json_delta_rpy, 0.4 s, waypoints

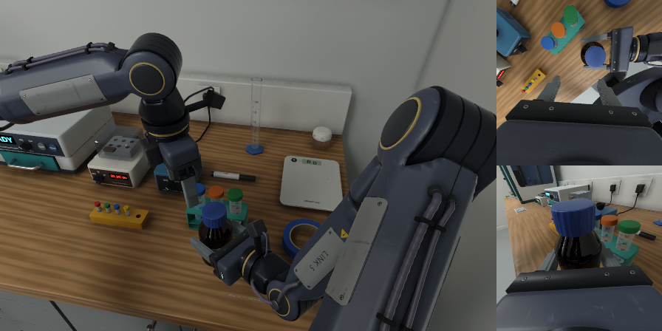R 413 -13 90, 57 79 -21, 81 -59 0, 69. L 398 27 229, 6 -3 -100, -74 -67 -3, 72. Camera 23 -154 599, 77 13 -62, 17 -99 1

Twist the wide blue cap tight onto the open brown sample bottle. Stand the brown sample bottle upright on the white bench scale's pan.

{"right": {"position": {"x": 16.7, "y": -90.3, "z": 16.0}, "rotation": {"roll": 0.1, "pitch": -0.1, "yaw": -8.6}, "grip": 0.54}, "left": {"position": {"x": -13.6, "y": 52.8, "z": 27.9}, "rotation": {"roll": -6.0, "pitch": -11.6, "yaw": 9.8}}}
